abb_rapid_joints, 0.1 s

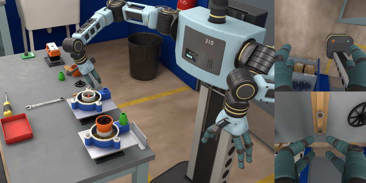R joints 96 80 -112 98 100 -94 119, 346 -418 903, -39 8 -92, -20 -98 0, 23, tips 18 -20 131, 19 19 131, -19 19 131, -19 -19 131. L joints 128 83 -116 124 -80 98 -50, 372 333 1046, 0 0 -100, 0 -100 0, 112, tips 19 66 131, 19 -66 131, -19 -66 131, -19 66 131. Torso joints 706. Base. Camera 1029 686 1682, -55 -64 -54, -77 64 3
T_ROB_R: MoveAbsJ [95.6,79.8,-111.8,98.2,100.3,-94.3,118.9], vmax, fine, tool0;
T_ROB_R: g_MoveTo 22.9;
T_ROB_R: Set_thumb [18.2,-19.6,131.1];
T_ROB_R: Set_index [18.6,19.5,131.2];
T_ROB_R: Set_middle [-18.6,19.4,131.0];
T_ROB_R: Set_ring [-18.6,-19.1,130.7];
T_ROB_L: MoveAbsJ [128.2,83.4,-115.7,123.8,-79.6,97.9,-49.8], vmax, fine, tool0;
T_ROB_L: g_MoveTo 111.7;
T_ROB_L: Set_thumb [18.6,66.1,131.0];
T_ROB_L: Set_index [18.6,-66.1,131.0];
T_ROB_L: Set_middle [-18.6,-66.1,131.0];
T_ROB_L: Set_ring [-18.6,66.1,131.0];
Set_torso [706.4];
Set_base [0.0,0.0,0.0];

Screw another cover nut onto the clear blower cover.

T_ROB_R: MoveAbsJ [93.7,78.9,-112.6,96.9,100.1,-91.8,118.6], vmax, fine, tool0;
T_ROB_R: g_MoveTo 23.2;
T_ROB_R: Set_index [18.6,19.4,131.3];
T_ROB_R: Set_middle [-18.6,19.6,131.1];
Set_base [0.1,-0.1,0.0];
